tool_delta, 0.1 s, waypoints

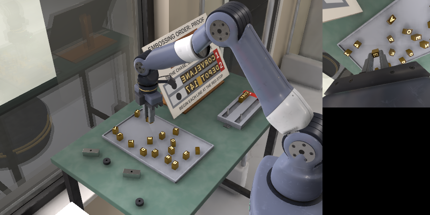R -56 797 1014, -1 100 1, 57 1 -82, 19. Base. Camera 874, -1 60 80, 100 2 0

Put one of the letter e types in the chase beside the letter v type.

R545509499500500505495 B500500500
